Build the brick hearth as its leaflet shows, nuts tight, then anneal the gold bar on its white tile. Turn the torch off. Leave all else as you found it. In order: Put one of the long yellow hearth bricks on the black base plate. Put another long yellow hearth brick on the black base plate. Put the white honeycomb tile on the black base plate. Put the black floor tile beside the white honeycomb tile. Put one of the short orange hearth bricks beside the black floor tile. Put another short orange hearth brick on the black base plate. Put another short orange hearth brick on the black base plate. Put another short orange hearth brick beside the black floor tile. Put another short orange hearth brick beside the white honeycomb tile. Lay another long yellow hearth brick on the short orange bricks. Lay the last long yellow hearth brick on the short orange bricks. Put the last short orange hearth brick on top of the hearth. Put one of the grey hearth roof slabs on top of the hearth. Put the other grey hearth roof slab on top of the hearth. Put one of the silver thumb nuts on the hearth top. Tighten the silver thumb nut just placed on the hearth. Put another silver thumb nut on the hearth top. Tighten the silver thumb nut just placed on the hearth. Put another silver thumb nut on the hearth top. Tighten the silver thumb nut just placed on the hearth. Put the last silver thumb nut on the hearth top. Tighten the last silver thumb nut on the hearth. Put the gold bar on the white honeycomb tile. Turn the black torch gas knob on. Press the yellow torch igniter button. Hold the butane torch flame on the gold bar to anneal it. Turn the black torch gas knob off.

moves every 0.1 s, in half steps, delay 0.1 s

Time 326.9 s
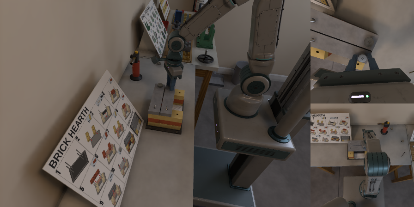C542 R526643436499600500461500592033e591524428

R500500500502380500500
R500500500502380500500
R500500500500378500500
R500498500500380500500
R500500500500380500500
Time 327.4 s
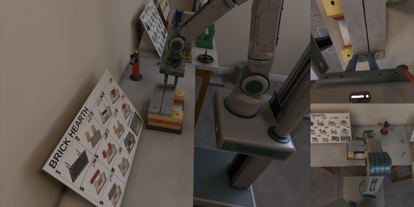C542 R526643436499600500401499513033e591524430

R500500500500380500500
R500500500500386500500
R500500502500426500500
R502500500500468500500
hold
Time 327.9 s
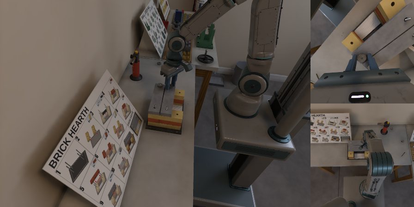C542 R526643436499600500431499428033e591524432

R500500500500500500483
hold
hold
hold
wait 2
R498502500500548500500
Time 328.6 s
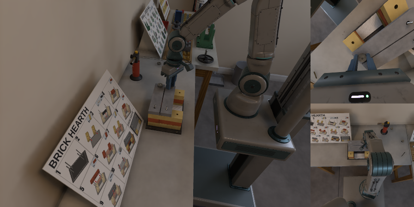C542 R526643436499600500433499426025e591524432

R498502500500594500500
R498502500500620500500
R498502500500620500500
R498502500500622500500
R498500500500622500500
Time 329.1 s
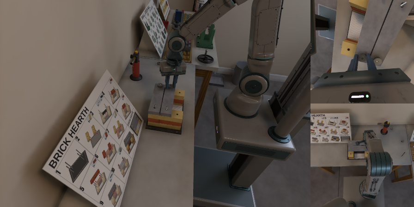C542 R526643436499600500401499488025e591524431

R498500500500622500500
R498500500500622500500
R500500500500622500500
R500500498500624500500
R500500498500622500500
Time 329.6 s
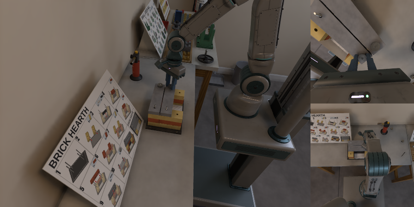C542 R526643436500600500439500580025e591524429

R500500498500622500500
R500500498500620500500
R500500498500620500500
R500500498500620500500
R500500498500622500500
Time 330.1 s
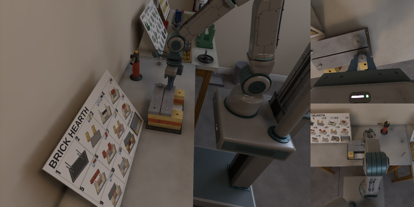C542 R526643436500600500539500592025e590524427

R500500498500622500500
R500500498500622500500
R500500498500620500500
R500500498500620500500
R498500498500620500500
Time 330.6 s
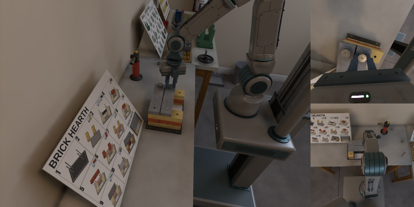C542 R526643437500600500598500522025e590524425

R498500498500622500500
R498500498500622500500
R498500498500620502500
R498500498500620502500
R498500498500614502510
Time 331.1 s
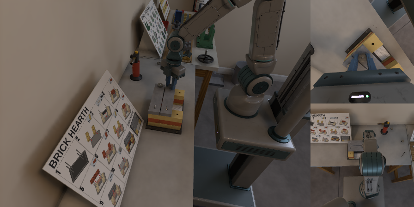C542 R526643437500600500560500420025e590524423

R498500498500576500508
hold
hold
R502500500500492502500
R502500500500454500500
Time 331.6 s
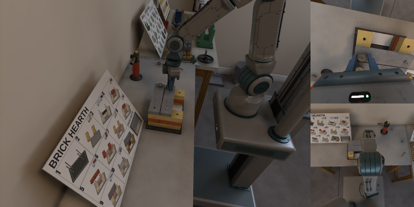C542 R526643436500600500510500401033e589524422

R500498500500410500500
R498500502500384500500
R500500500500380500500
R500500500500380500500
R500500500500380500500
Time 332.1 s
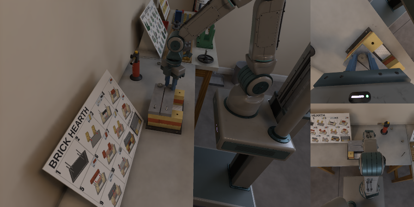C542 R526643436499600500573500432033e590524424

R500500502500378500500
R500500500500378500500
R500500500500378500500
R500500500500380500500
R500500500500380500500
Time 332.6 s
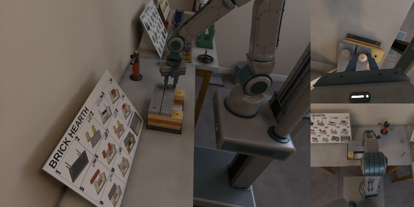C542 R526643436499600500596501529033e590524425

R500500500500380500500
R500500500500380500500
R500500500500380500500
R500500500502378500500
R500500500502378500500
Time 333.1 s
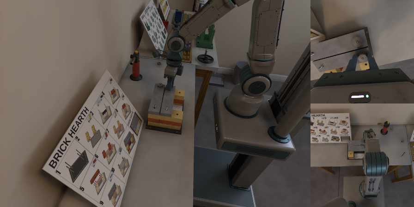C542 R526643436499600499523501597033e590524427

R500500500500380500500
R500500502500380500500
R500500502500380500500
R500500500500378500500
R500500500500378500500
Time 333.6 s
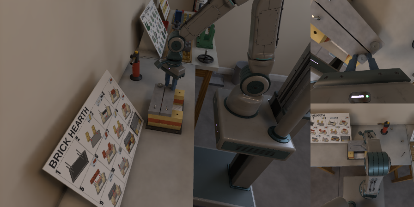C542 R526643436499600500427500569033e591524429

R500500500500380500500
R502500500502380500500
R500500500502380500500
R500500500500380500500
R500500500500386500500
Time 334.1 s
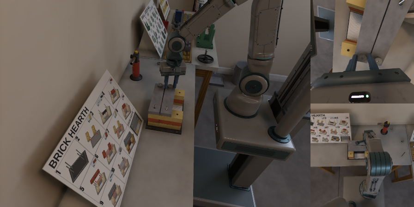C542 R526643436499600500404499471033e591524431

R500500500500426500500
R500500500500468500500
hold
R500500500500500500483
hold
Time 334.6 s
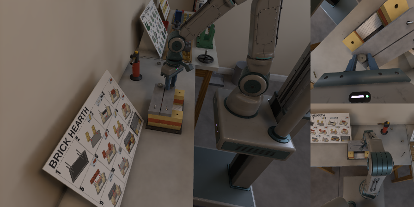C542 R526643436499600500433499426033e591524432

hold
hold
hold
hold
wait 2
R500500498498546500500
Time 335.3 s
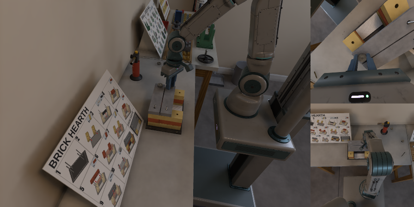C542 R526643436499600500433500426025e591524432

R500500498498594500500
R500500498500620500500
R500500498500620502500
R500500498500620502500
R498500498500620500500
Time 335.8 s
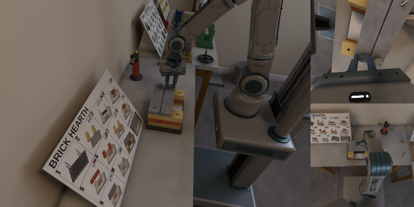C542 R526643436500600500401500488025e591524430

R498500498498620500500
R498500498498622500500
R498500498500622502500
R498500498500620500500
R498500498500620500500
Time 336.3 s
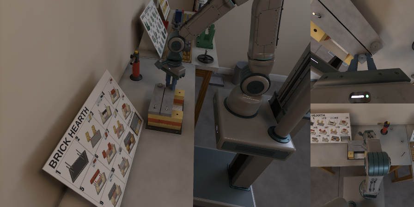C542 R526643436500600500440500580025e590524429

R498500498498622502500
R498500498500622502500
R498500498500620502500
R498500498500620500500
R498500498498620500500
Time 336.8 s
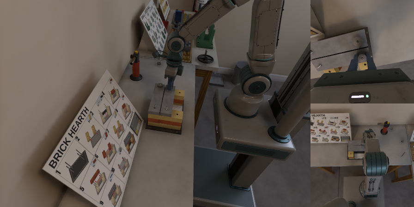C542 R526643436500600500539500592025e590524427

R498500498498622500500
R498498498500622502500
R498498498500622502500
R498498498500620502500
R498498498498620500500
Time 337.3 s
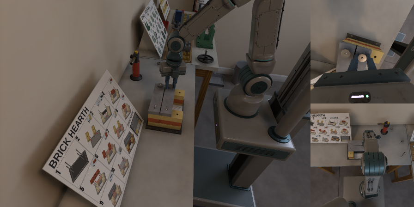C542 R526643436500600500599500512025e590524425

R498498498498620502500
R498498498500622502500
R498498498500622500500
R498498498500620500500
R498498498500612502510
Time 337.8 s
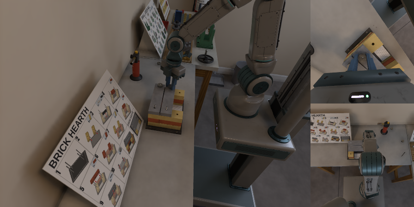C542 R526643436500600500560500420025e589524423

R500498498500574502508
R500498498500532500500
R500500502
R500500502500492500500
R500500500500454500500
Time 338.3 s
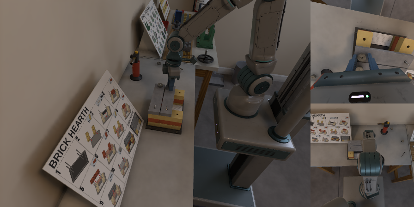C542 R526643436500600500510500401033e589524422

R500500500500410500500
R500500500500384500500
R500500502500380500500
R502500500500380500500
R500500500500380500500
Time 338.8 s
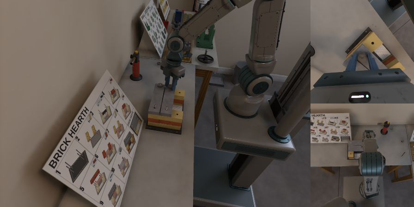C542 R526643436499600500573500432033e590524423

R500500500500378500500
R500500500500378500500
R500500500500378500500
R500500500500380500500
R500500500500380500500
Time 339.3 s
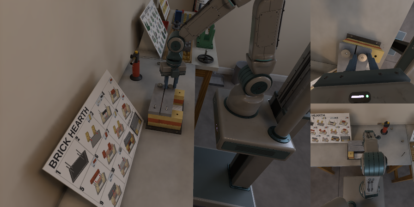C542 R526643436499600500596501529033e590524425

R500500500500380500500
R500500500500380500500
R500500502500380500500
R500500502502378500500
R500500500502378500500
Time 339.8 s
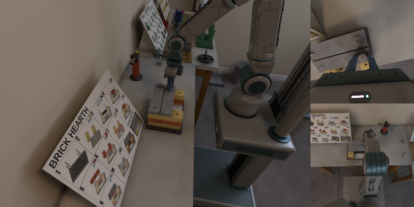C542 R526643436499600500523501597033e590524427

R500500498500380500500
R500500500500380500500
R500500502500380500500
R500500500500378500500
R500500500500380500500
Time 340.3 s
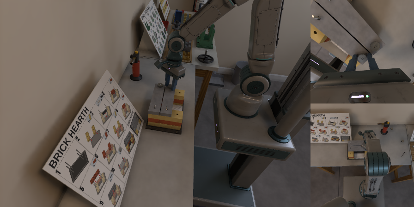C542 R526643436499600500427500569033e591524429

R500500500502380500500
R500500500502380500500
R500500500500378500500
R500500500500378500500
R500500502500386500500
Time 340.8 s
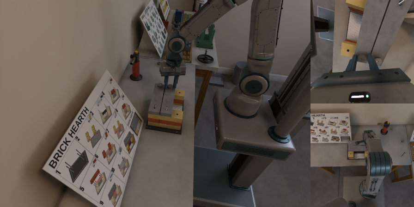C542 R526643436499600500404499471033e591524431

R500500500500426500500
R500500500500470500500
hold
R500500500500500500483
hold
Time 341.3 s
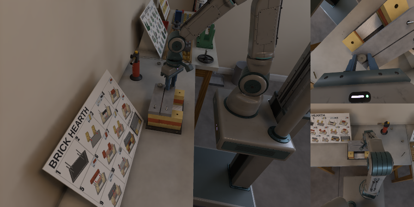C542 R526643436499600500433499426033e591524432

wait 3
R498502500500500500490
hold
hold
R498502498500548500500
R498502498500594500500
R498502498500620500500
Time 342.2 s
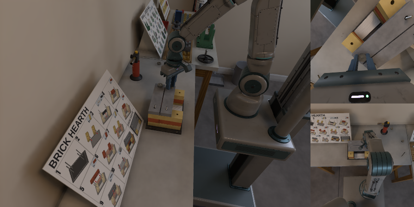C542 R526643436499600500420500440023e591524432

R498502498500622500500
R498502498500622500500
R498500498500622502500
R498500498500622502500
R498500498500622502500
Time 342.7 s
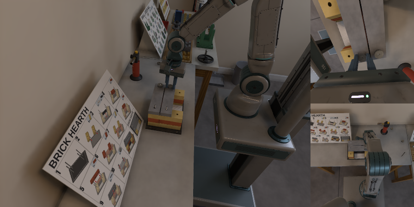C542 R526643436500600500408500539023e590524430

R498500498500622502500
R498500498500624502500
R498500498498624502500
R498500498498622502500
R498500498500622502500
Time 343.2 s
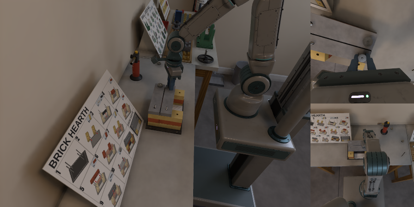C542 R526643436500600500488500599023e590524428

R498500498500622500500
R498500498500622500500
R498500498500622500500
R498500498500622502500
R498500498500622502500
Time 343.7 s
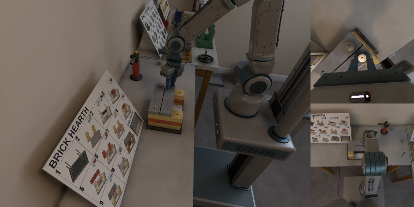C542 R526643436500600500580500560023e590524426

R498500498500622500500
R498500498500622500500
R498500498500622500500
R498500498500622500500
R498500498500622502500
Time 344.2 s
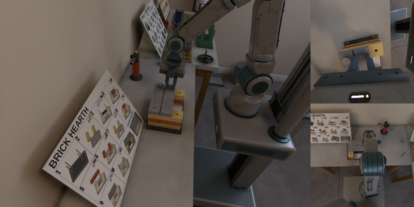C542 R526644437500600500592500461023e589524424

R498500498500622502500
R498500498500622502500
R498500498500614502510
R498500498500574502500
R500500498500532500500
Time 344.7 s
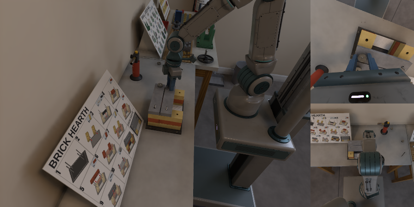C542 R526644436500600500516500401033e589524422

hold
R500498500500492500500
R500498500500452502500
R500500500500410500500
R500500502500386500500
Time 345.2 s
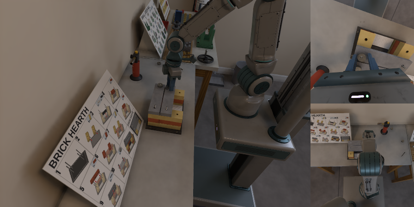C542 R526643436499600500522500402033e589524422

R498500500500380500500
R500500500500380500500
R502500500500380500500
R500500502500380500500
R500500502500378500500
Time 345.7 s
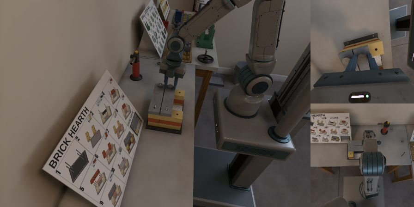C542 R526643436499600500597501477033e590524424

R500500500500378500500
R500500500500380500500
R500500500500380500500
R500500500500380500500
R500500500500378500500
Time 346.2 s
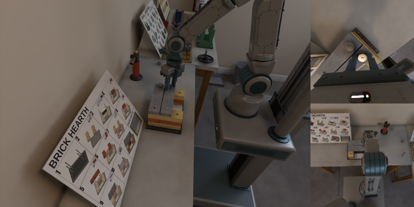C542 R526643436499600500569501573033e590524426

R500500500502378500500
R500500500502380500500
R500500500500380500500
R500500500500380500500
R500500502500380500500
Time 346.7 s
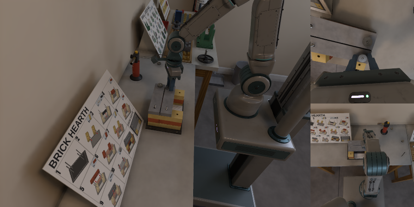C542 R526643436499600500482500598033e590524428

R500500500500380500500
R500500500500378500500
R500500500500378500500
R500500500502380500500
R500500500502380500500
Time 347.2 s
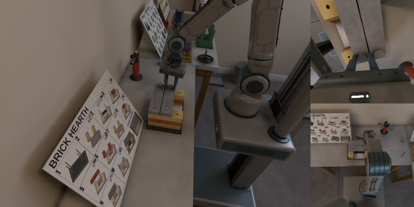C542 R526643436499600499403499523033e590524430

R500500500500380500500
R500500500500380500500
R500500502500380500500
R500500500500378500500
R500500500500386500500
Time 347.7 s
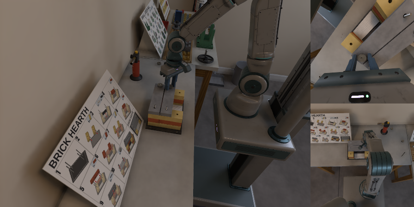C542 R526643436499600500431499428033e591524432

R500500500500426500500
R500500500500470500500
R500500500500494500500
R500500500500500500483
hold
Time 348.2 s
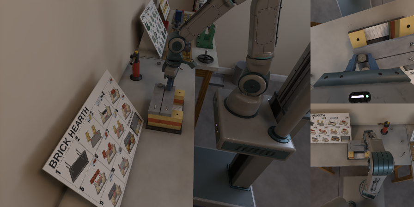C542 R526643436499600500469500405033e591524433

hold
R500502498
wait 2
R500502498500546500500
R500502498500592500500
R500500498500618500490
R500500498500622500500
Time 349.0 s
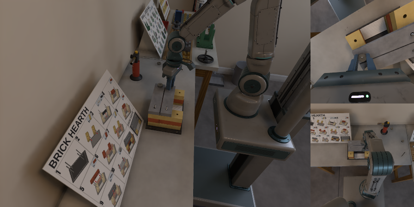C542 R526644437499600500442500418024e591524432

R500500498500622500500
R500500498500622500500
R500500498500622500500
R500500498500622502500
R497500496500622502500
